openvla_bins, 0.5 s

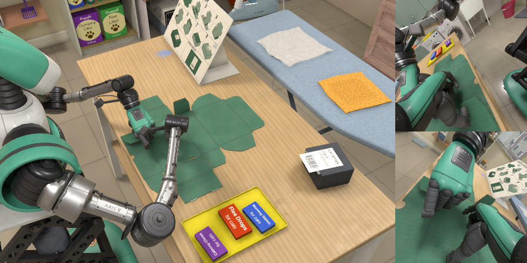R -93 40 1387, 4 69 72, -22 -70 68, 72, tips 15 -14 122, 15 103 124, 6 44 74, -10 40 67, -21 39 60. L -199 43 1384, 6 74 67, -54 -54 64, 31, tips 16 -15 107, 16 -79 108, 6 -43 75, -10 -40 66, -22 -39 60. Base. Camera 1026, -3 -70 -71

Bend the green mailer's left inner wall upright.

128 128 128 128 128 128 154 128 128 128 128 128 128 128 128 128 128 128 128 128 128 128 111 56 135 128 128 128 81 128 127 128 128 128 128 128 128 128 128 128 128 128 128 128 128 128 128
